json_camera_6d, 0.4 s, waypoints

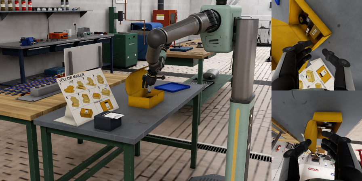R 143 -173 2481, -43 88 -22, 86 31 -41, 29, tips 0 -25 145, 23 22 147, 0 22 147, -23 23 147. L 75 -10 2166, -17 61 77, 8 79 -61, 29, tips 0 24 145, 23 -22 147, 0 -23 146, -23 -22 146. Base. Camera 661, 0 -97 -24
{"right": {"position": [0.143, -0.173, 2.481], "rotation": [0.293, 0.368, 0.882, 0.856, 0.309, -0.414], "gripper": 0.029, "thumb": [0.000, -0.025, 0.145], "index": [0.023, 0.022, 0.147], "middle": [0.000, 0.022, 0.147], "ring": [-0.023, 0.023, 0.147]}, "left": {"position": [0.075, -0.010, 2.166], "rotation": [0.982, 0.043, 0.185, 0.081, 0.788, -0.610], "gripper": 0.029, "thumb": [0.000, 0.024, 0.145], "index": [0.023, -0.022, 0.147], "middle": [0.000, -0.023, 0.146], "ring": [-0.023, -0.022, 0.146]}, "base": [0.000, 0.000, 0.000]}

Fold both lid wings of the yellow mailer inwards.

{"right": {"position": [0.106, -0.168, 2.521], "rotation": [0.402, 0.385, 0.831, 0.871, 0.121, -0.477], "gripper": 0.030, "thumb": [0.000, -0.025, 0.145], "index": [0.023, 0.022, 0.147], "middle": [0.000, 0.022, 0.146], "ring": [-0.023, 0.023, 0.147]}, "left": {"position": [0.059, -0.018, 2.143], "rotation": [0.970, 0.238, -0.049, -0.221, 0.778, -0.588], "gripper": 0.029, "thumb": [0.000, 0.024, 0.145], "index": [0.023, -0.022, 0.146], "middle": [0.000, -0.022, 0.146], "ring": [-0.023, -0.022, 0.146]}, "base": [0.000, 0.000, 0.000]}
